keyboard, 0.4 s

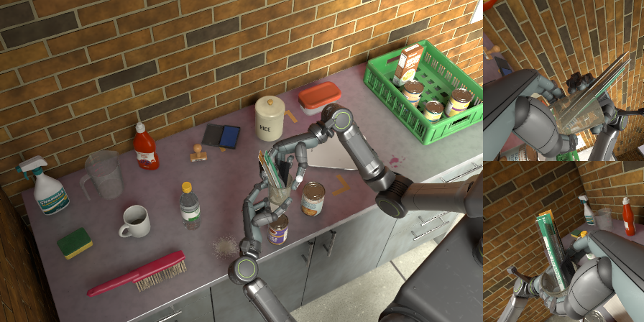R 104 1185 854, -24 50 -83, -96 0 27, 61, tips 18 18 148, 28 97 149, 7 97 149, -11 49 69, -25 48 63. L 102 1232 847, 80 -26 54, 56 0 -83, 59, tips 17 -21 148, 28 -103 151, 7 -92 149, -12 -51 67, -26 -50 60. Camera 1492, -1 79 62, 100 1 0

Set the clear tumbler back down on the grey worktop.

R> x15 ring -1 2 -2 little -1 1 -1 L> z3 thumb 0 25 5 index 0 -1 0 middle 0 -22 7
